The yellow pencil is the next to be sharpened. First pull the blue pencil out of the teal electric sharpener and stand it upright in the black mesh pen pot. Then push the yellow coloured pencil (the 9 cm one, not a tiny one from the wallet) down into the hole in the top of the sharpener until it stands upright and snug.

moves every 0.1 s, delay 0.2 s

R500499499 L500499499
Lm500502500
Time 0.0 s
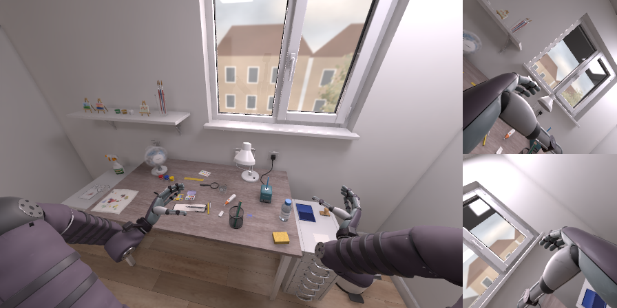C531 R604614363476491597596482522114t515476637i521609641m504609641r487610636l472611618e592545266 L453623366595491529530523408114t515524637i521391641m504391641r487390636l472389618e408556289

Li498500500m500520499r500512501l500503502
Li496500500m500552482r501549491l498528508
Li495500500m502564459r502570464l501567494
Li496500500m503547445r503557438l505574459
Lr502526453l506543439
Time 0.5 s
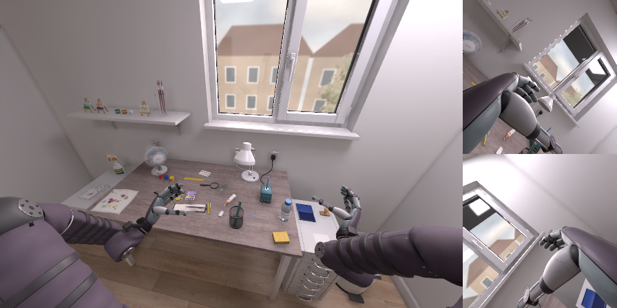C531 R604614364476491597596482522114t515476637i521609641m504609641r487610636l472611618e592545266 L453623366595491529530523408087t515525637i516391641m505455609r489455611l472444620e408556289

Lr502505475
Lm500501495r501500491l501497483
Lm500500498l501498495
Rm500498500
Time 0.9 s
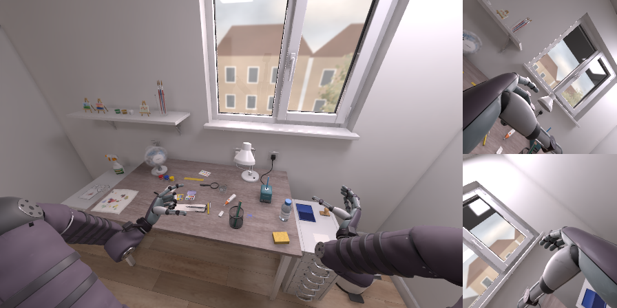C531 R604614364476491597596482522114t515476637i521609641m504609641r487610636l472611618e592545266 L453623366595491529530523408082t515525637i515391641m507465581r491468572l477469565e408556289

Ri498500500m500476498r500488501l500497502 Ll501500499
Ri496500500m501443479r501451491l498472508
Ri495500500m502435453r502430464l501433494
Ri496500500m502458447r503443438l505426459
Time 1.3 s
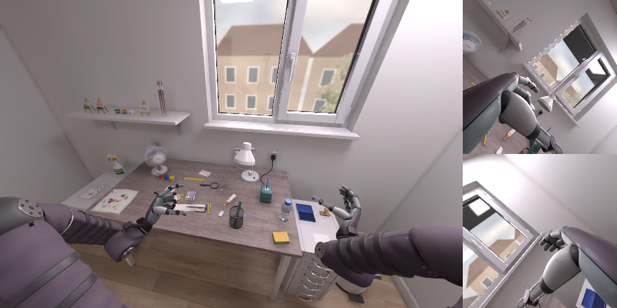C531 R604614364476491597596482522103t515476637i519609641m504578635r488589636l471601623e592545266 L453623366595491529530523408082t515525637i515391641m507465580r491468570l478468563e408556289

Rm502484465r502474453l506458441
Rm501497487l504490458
Rm500499495r501499492l502501484
Rt500501500i500499500m500500498r500501494l501501494
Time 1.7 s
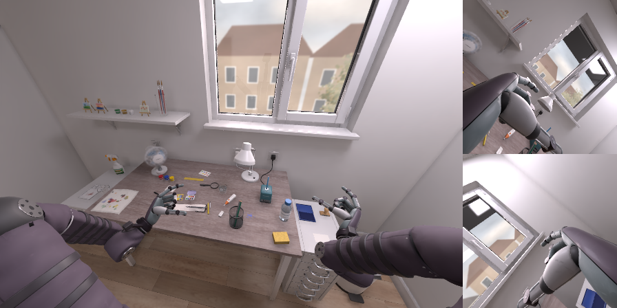C531 R604614363476491597596482522082t515475637i515609641m507535582r491531577l477531569e592545266 L453623366595491529530523408082t515525637i515391641m507465580r491468570l478468563e408556289

R497503505498500500500t500511502i500488500
R491508516495499500500t500514502i500488500
R484514529492498499500t500515502i500488500l500500499
R478518539489497499500i500488500
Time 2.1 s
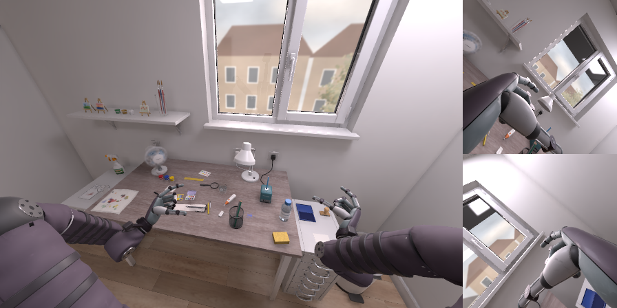C531 R603615365476493597596483522068t515484639i515599641m507535580r491532571l478532563e592545267 L453623366595491529530523408082t515525637i515391641m507465580r491468570l478468563e408556289

R474522546486497498500i500488499
R471524551484497498500i500488493
R469525554484496498500t500504497i500488485
R468526556483496498500t500508495i500488484
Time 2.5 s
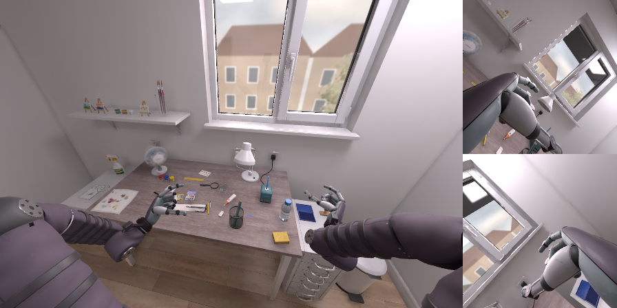C531 R596622379473506596595484527051t515494640i515583638m507535580r491532571l478531563e590547274 L453623366595491529530523408082t515525637i515391641m507465580r491468570l478468563e408556289

R469527556483496499500t500511489i500491491
R468527556483496498500t500511485i500496497
R468527556483496498500t499511487i500498499
R468527557483496498500t499503501i500496499m500500499r500500499
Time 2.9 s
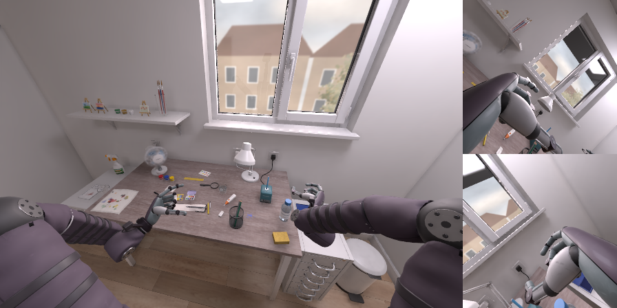C531 R585633398469525592593489535029t516508626i515570623m507535580r491532571l478531563e586551285 L453623366595491529530523408082t515525637i515391641m507465580r491468570l478468563e408556289

R469526557483497498500t500510502i502488496m500500496r500500496l500501497
R470526556483497499500t500502497i500497499m500500499r500500499l500501500
R471524553484497499500t501510493i501494498m500500498r500500498l500501498
R473522548485497499500t500496496i499508502m500500502r500500502l500499502
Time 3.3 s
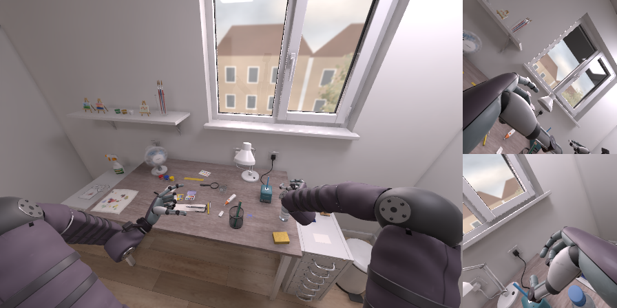C531 R576641414467540585592493539017t515516626i516562620m507535577r491532568l478532561e580557296 L453623366595491529530523408082t515525637i515391641m507465580r491468570l478468563e408556289

R476519542488497498500t500500499i500504501l500499501
R479516535490497499500t499496500i499507502m500500502
R484513528492498499500 L501499498
R488509521494498499500
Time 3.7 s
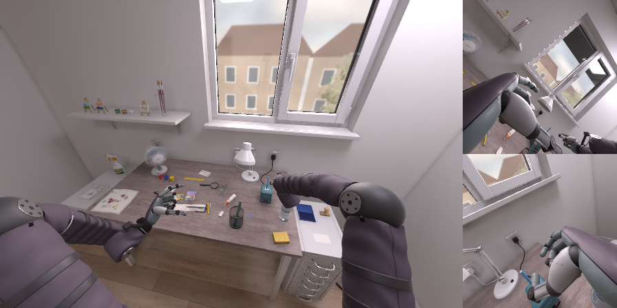C531 R568649428465552578591498542020t515516622i516568622m507535579r491532570l478531562e572564306 L453623366595491529530523408082t515525637i515391641m507465580r491468570l478468563e409556289

R492505514496499499500
hold
hold
hold
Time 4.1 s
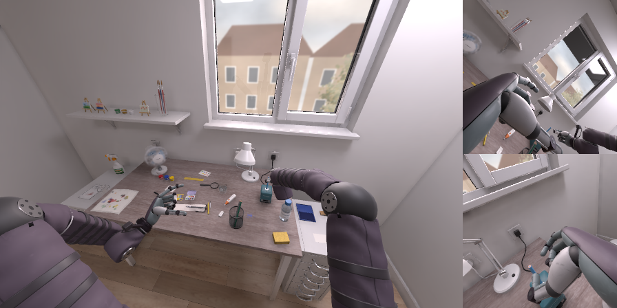C531 R565652434464557574590500544023t515515622i515570622m507535580r491532570l478531562e568567309 L453623365595491529530523408082t515525637i515391641m507465580r491468570l478468563e409556289

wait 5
R502499498
hold
R502498497
hold
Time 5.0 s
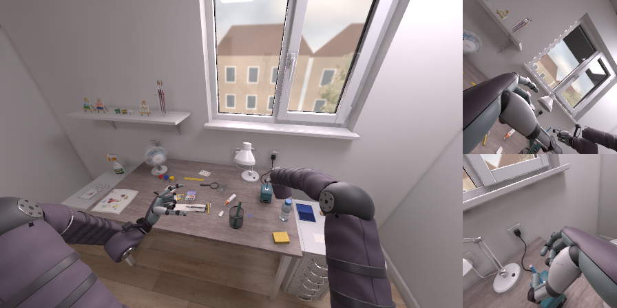C531 R565652434464557574590500544023t515515622i515570622m507535580r491532570l478531562e568567310 L453623365595491529530523408082t515525637i515391641m507465580r491468570l478468563e409556289

hold
R501499499
hold
Rt500501500i500499500
R499503502t501508500i501493500
R496508506t501506499i501493498m500500499r500500499l500501499
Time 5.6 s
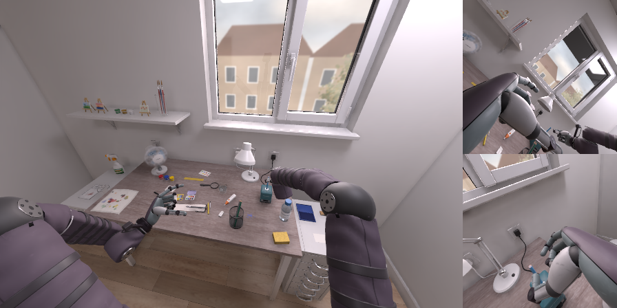C531 R565652434464557574590500544022t515515622i515569622m507535580r491532570l478531562e568567309 L453623365595491529530523408082t515525637i515391641m507465580r491468570l478468563e409556289

R494512509t500503500i500496500m500500501r501500500l500500501
R492515511t500499500i500496501m500500501l500500501
R493514511500500501500t500499500r500500501
R494512509t501503500
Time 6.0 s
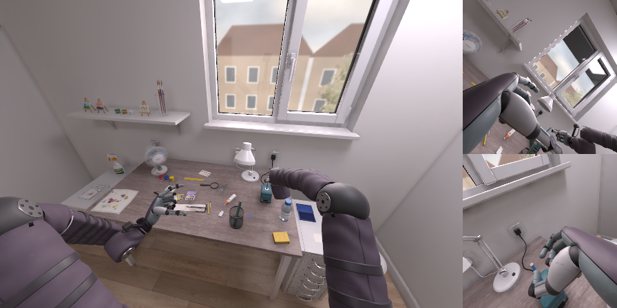C531 R563655436464557574590500544014t515520621i516563623m507535580r492532570l478532563e566570312 L453623365595491529530523408082t515525637i515391641m507465580r491468570l478468563e409556289

R497507506
R498504503i500499499
R500501501500500500500t500507498i502490495m500500497r500500498l500500498
Rt500501500i500499499m500500499r500499500l500500499
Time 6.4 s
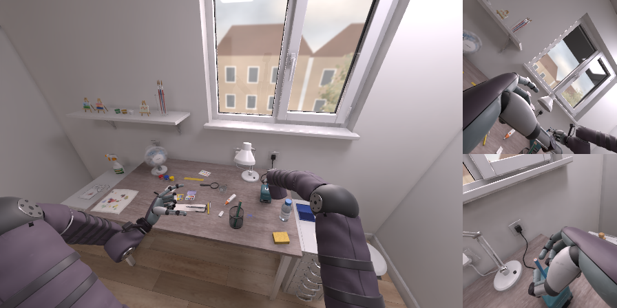C531 R562658439464557574590500544010t516523621i516560623m507535580r491532570l478532563e565574314 L453623365595491529530523408082t515525637i515391641m507465580r491468570l478468563e409556289

R501499499t500505499i501495498m500500498r500500498l500500498
Rt500498501i499504502m500500502r500500501l500500501
Ri499503502
hold
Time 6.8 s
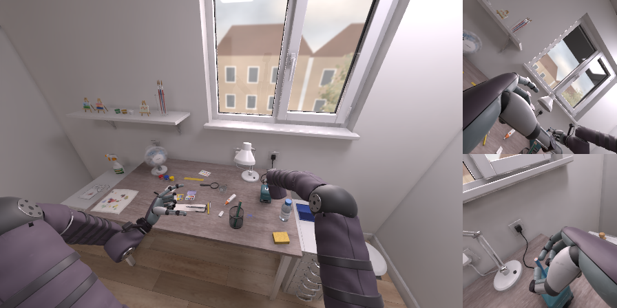C531 R562658439464557574590500544003t516527621i517556621m507535578r491532569l478532561e565574315 L453623365595491529530523408082t515525637i515391641m507465580r491468570l478468563e409556289

hold
R501499500t501504500i501495500
hold
R501499501t501504500i501495500
Rt500502500i500495500
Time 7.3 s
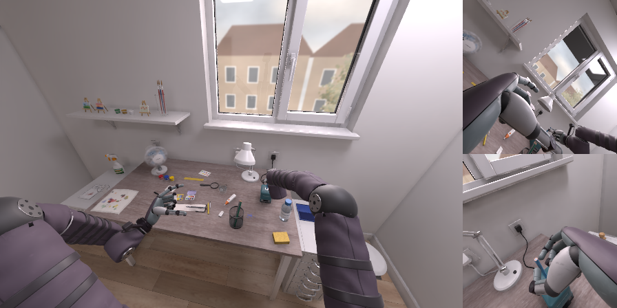C531 R562658439464557574590500544004t516527621i517557623m507535580r491532570l478532563e565574315 L453623365595491529530523408082t515525637i515391641m507465580r491468570l478468563e409556289

Rt500502500i500495500
Rt500502500i500495500
Rt500503500i501495500
Rt500499500i501498499
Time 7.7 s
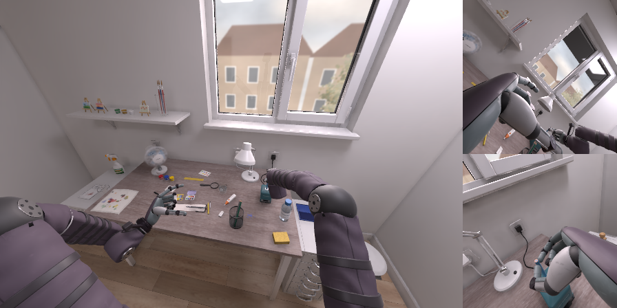C531 R562658440464557574590500544000t517530621i517551623m507535580r491532570l478532563e565574315 L453623365595491529530523408082t515525637i515391641m507465580r491468570l478468563e409556289

Rt500500499i501498498m500500497r500500497l500500498
Rt500501499m500500496r500500496l500500497
Rt500504499i500497499m500500496
Rm500500497r500501497l500501497
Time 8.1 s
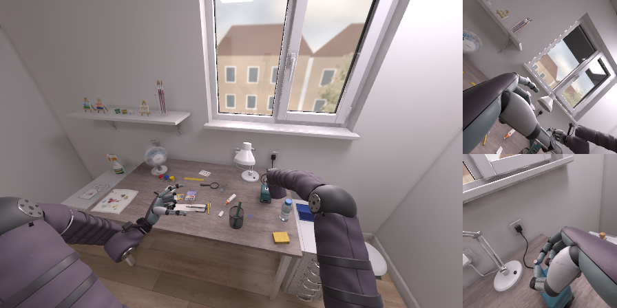C531 R562658440464557574590500544000t517530621i518549623m507535577r491532568l478532561e565574315 L453623365595491529530523408082t515525637i515391641m507465580r491468570l478468563e409556289

Rm500501497
Rr500501498l500501498
hold
hold
R501493498
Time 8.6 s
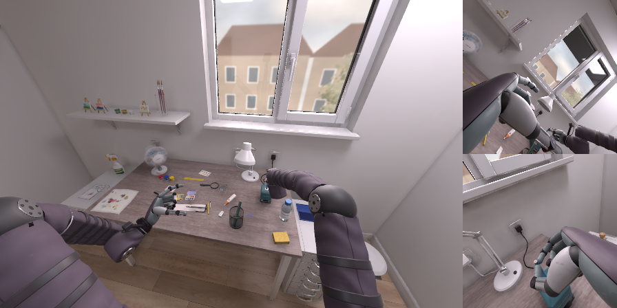C531 R562658440464557574590500544000t517531621i517549624m507536573r491534564l478533557e565574315 L453623365595491529530523408082t515525637i515391641m507465580r491468570l478468563e409556289

R500485498
R500475498
R500467498
R499458498
R496453495500499500500
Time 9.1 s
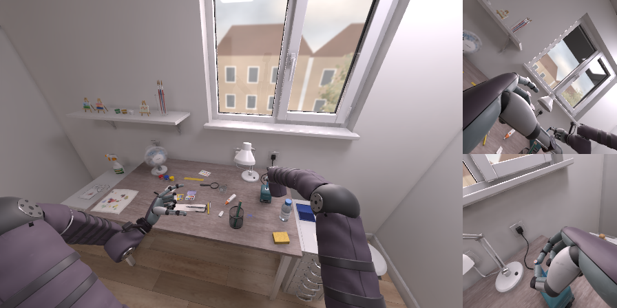C531 R562652439464557574590500544000t516531621i517549624m507536573r491534564l478533557e565571313 L453623365595491529530523408082t515525637i515391641m507465580r491468570l478468563e409556289

R485459483500497500500e500473478
R472471469499496501500e494470474
R461485457499494501500e490469473
R455494450499494501500
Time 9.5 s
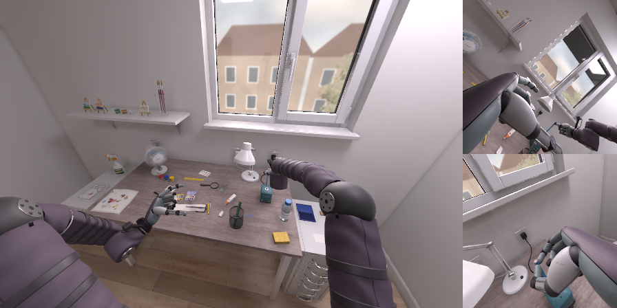C531 R558640436462557573589500546000t517531621i517549624m507536573r491534564l478533557e566563306 L453623365595491529530523408082t515525637i515391641m507465580r491468570l478468563e408556289

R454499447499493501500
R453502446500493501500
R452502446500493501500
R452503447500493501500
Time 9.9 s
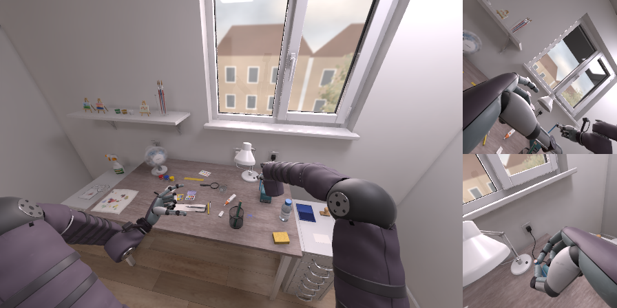C531 R543639420457558570586502552000t517531621i517549624m507536573r491534564l478533557e563554298 L453623365595491529530523408082t515525637i515391641m507465580r491468570l478468563e409556289

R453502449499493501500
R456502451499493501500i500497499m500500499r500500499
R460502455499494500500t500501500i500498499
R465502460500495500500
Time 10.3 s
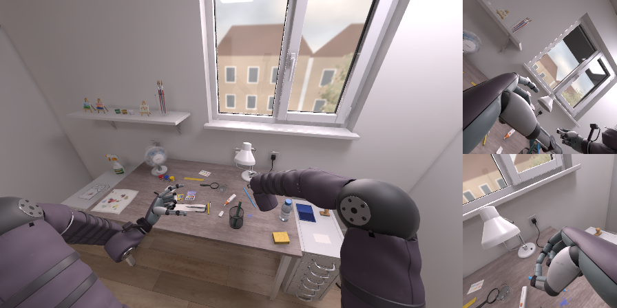C531 R528640404452557566582503558000t517533621i518547623m507536572r491534564l478533557e561549291 L453623366595491529530523408082t515525637i515391641m507465580r491468570l478468563e409556289

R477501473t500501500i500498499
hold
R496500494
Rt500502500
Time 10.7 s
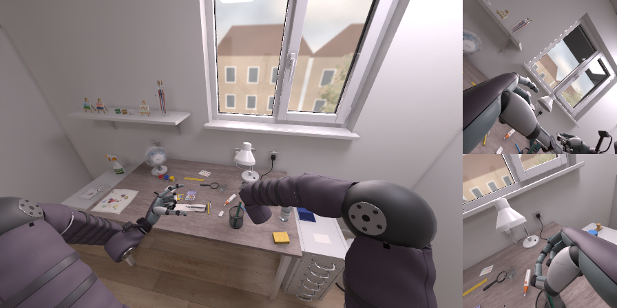C531 R519641395449557564579503561000t517533621i518546622m507536572r491533563l478533557e560547288 L453623366595491529530523408082t515525637i515391641m507465580r491468570l478468563e409556289

hold
R501499499
R503504505498500498500t500499500i500500499m500500502r500500501
R505510514494499495500t500495500i499506500m500500503r500499504l500499503
R507518524490499491500t499491502i498512500r500499506l500499505
